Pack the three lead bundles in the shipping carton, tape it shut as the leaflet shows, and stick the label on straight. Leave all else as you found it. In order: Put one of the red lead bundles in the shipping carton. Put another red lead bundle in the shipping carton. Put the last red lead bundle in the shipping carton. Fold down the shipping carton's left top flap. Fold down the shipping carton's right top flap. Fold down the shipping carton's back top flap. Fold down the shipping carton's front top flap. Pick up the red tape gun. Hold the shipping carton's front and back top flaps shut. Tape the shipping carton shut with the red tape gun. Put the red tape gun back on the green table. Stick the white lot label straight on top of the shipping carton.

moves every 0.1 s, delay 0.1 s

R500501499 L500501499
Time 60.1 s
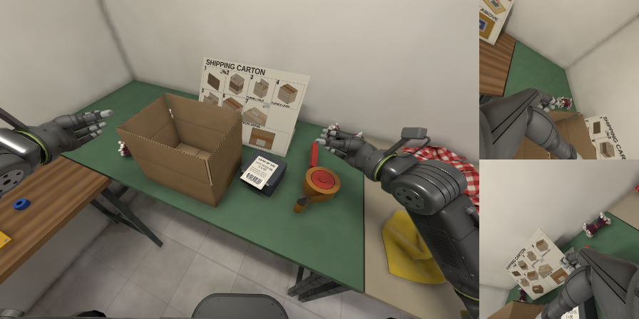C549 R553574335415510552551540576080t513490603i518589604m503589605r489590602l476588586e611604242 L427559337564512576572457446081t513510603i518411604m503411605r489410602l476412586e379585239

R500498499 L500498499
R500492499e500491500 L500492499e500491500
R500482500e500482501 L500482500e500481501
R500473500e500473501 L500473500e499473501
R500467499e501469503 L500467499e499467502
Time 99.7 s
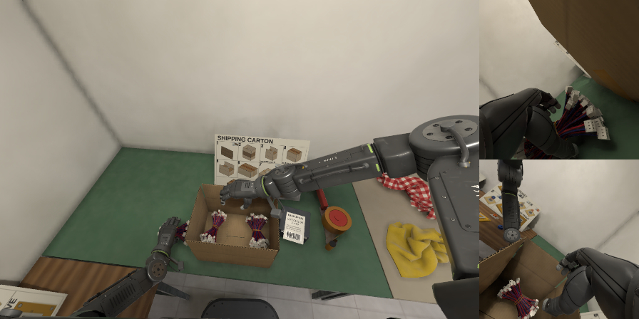C549 R500633323469595500407469520051t512508604i518571606m503571605r490572602l477573592e590555304 L437693324502584554498554416063t512498605i518422605m503423605r490422602l477421590e407617235

R577494499489506503500
R577494497491504503500 Lt500503499
R577494496494502503500
R576494494498499504500e542498451
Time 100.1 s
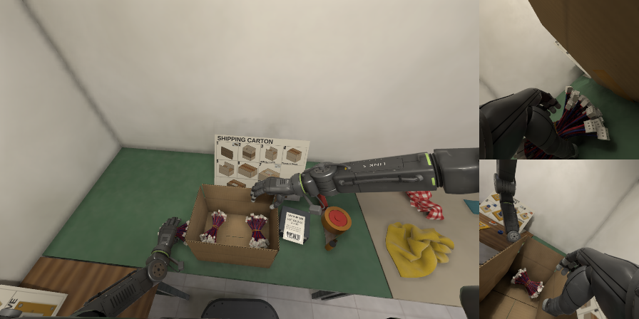C549 R527630322463593492410467530051t512508604i518571606m503571605r490572602l477573592e612552287 L437693324502584554498554416063t512498604i518422605m503423605r490422602l477421590e408617235

R575494494502496504500e539508444
R573495493508493504500e535515443
R568496493512491504500 Lt500503500
R560497493515490504500
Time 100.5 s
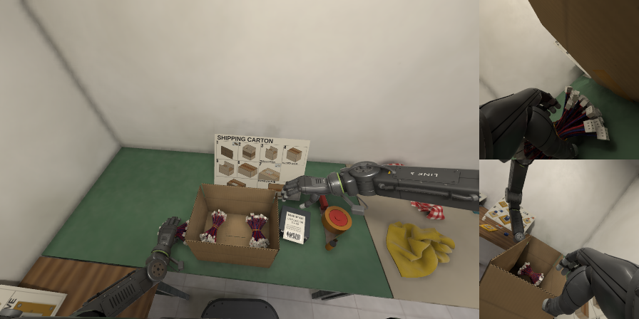C549 R549626320459591496411461523051t512508604i518571606m503571605r490572602l477573592e623555270 L437693324502584554498554416064t512499604i518422605m503423605r490422602l477421590e407617235

R548498494514491503500 Lt501504500
R531499496510493502500
R517501498
hold
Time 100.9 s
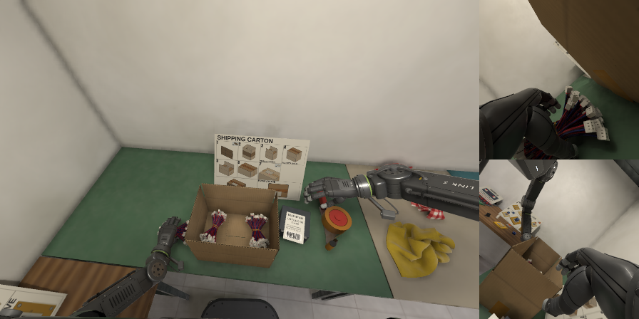C549 R561625319456590504411456510051t512508604i518571606m503571605r490572602l477573592e626556263 L437692324502584554498554416064t512499605i518422605m503423605r490422602l477421590e407617235

L500502499
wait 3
Lt501505499
R499501500
hold
hold
Lt502505500
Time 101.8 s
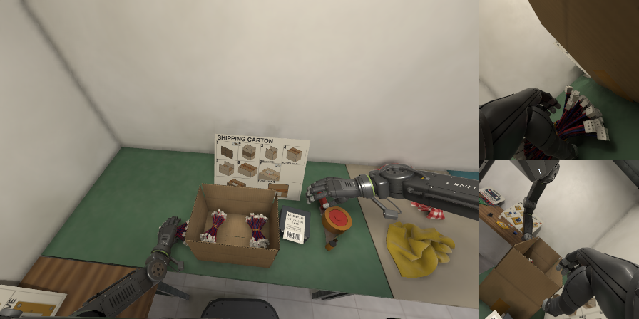C549 R562625319456590504411456509051t512508604i518571606m503571605r490572602l477573592e626556262 L437692324502584554498554416064t512499604i518422605m503423605r490422602l477421590e407617235

hold
L500502499
Lt502503500i500501500m500501500r500501500l500503501
Lt501495500i500507500m500507500r500507500l500511501
Lt500490500i500512500m500512500r500512500l500516501
Lt500490500i500512500m500512500r500512500l500513500
Lt500490500i500512500m500512500r500512500l500512500
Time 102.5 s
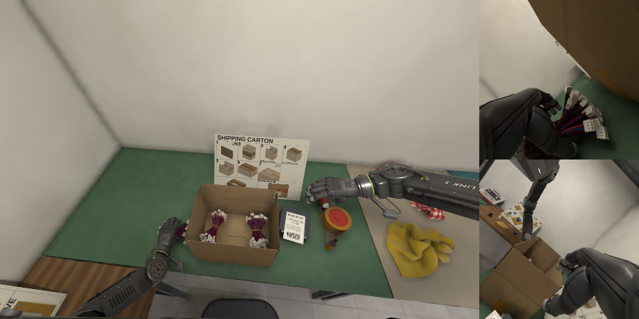C549 R562625319456590504411456509051t512508604i518571606m503571605r490572602l477573592e627556262 L438693324502584554498554416049t513493605i518431605m503431605r490431602l477435592e407617235

R500501499 Lt500491500i500512500m500512500r500512500l500506500
Lt500501500l500501500
Lt500494499i500502499m500499499r500502500l500499500
Lt501486497i500503498m500497498
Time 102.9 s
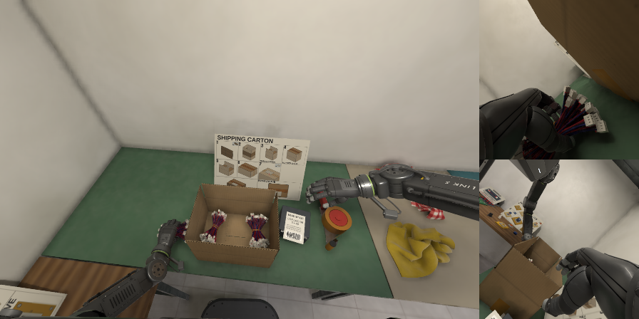C549 R562625319456590504411456509051t512508604i518571606m503571605r490572602l477573592e627556262 L438693324502584554498554416034t513489605i518440606m503443606r490443602l477441592e407617235

Lt500488498i500500499m500497499
Lt500489498i500504499l500502500
Lt499492499i500506499
Lt499488498i500511498m500504500r500503500
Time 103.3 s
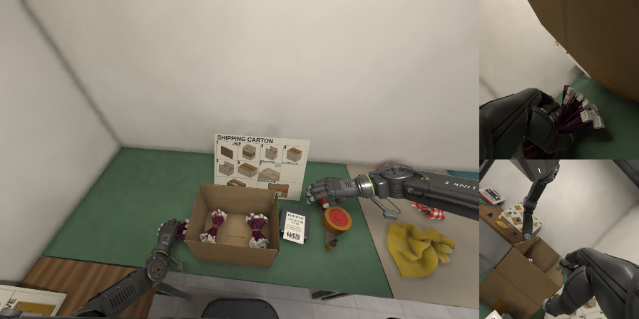C549 R562625319456590504411456509051t512508604i518571606m503571605r490572602l477573592e627556262 L438693324502584554498554416032t514484604i517438605m503441604r490442602l477439592e407617235

Lr500504500
Lm500504500
L499501499t499487498i500509499
Lr500502499
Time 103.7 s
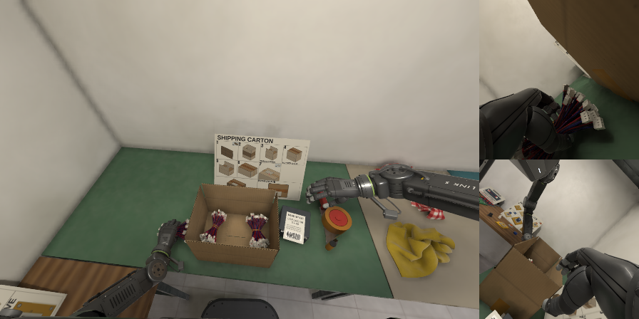C549 R562625319456590504411456509051t512508604i518571606m503571605r490572602l477573592e627556262 L438693324502584554498554416029t513485604i517440605m503445604r490445602l477439592e407617235

hold
hold
L500488499
L500475500e488488492
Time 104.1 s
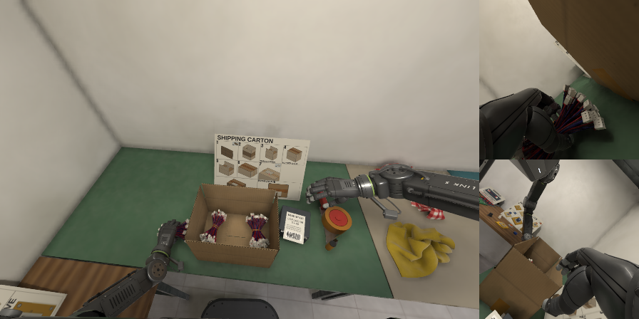C549 R562625319456590504411456509051t512508604i518571606m503571605r490572602l477573592e627556262 L437693324502584554498554416029t513485604i517441606m503445604r490445602l477439592e407617234

L498460501501502500500
L494451503503503499500
L488445508507507497500t499484497i500509498m500501500
L482441512511510495500t499482496i500511497m500502499l500503500
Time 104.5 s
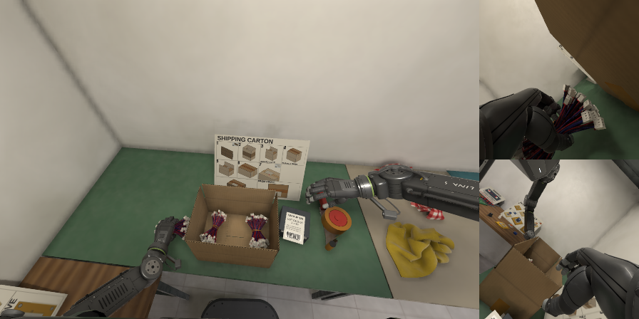C549 R562626319456590504411456509051t512508604i518571606m503571605r490572602l477573592e626556263 L436681324503583555496555417029t513485604i517441606m503445604r490445602l477439592e399611231

L476439517515513493500t499480495i500512497
L473439519517516492500
L473437520519518491500
L476435519520520490500t499481496
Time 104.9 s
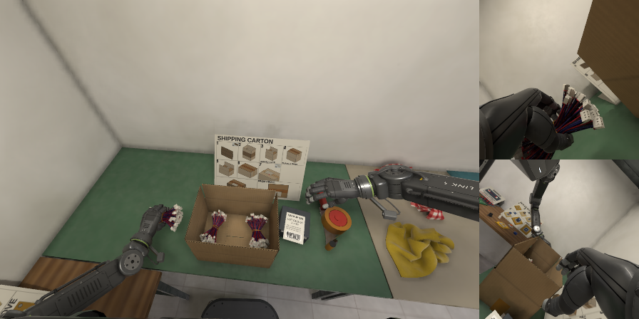C549 R562626319456590504411456509051t512508604i518571606m503571605r490572602l477573592e626556263 L429662330517573566490568427022t513480603i517444605m503446604r490446602l477440592e387598235

L482434515520522489500i500508498m500504500r500501500l499505499
L490434511520525488500i500506499m500505500l500506499
L499436505520527487500r500501500
L509439501519529487500t500494499i500505499m500504500r500501500l500505500
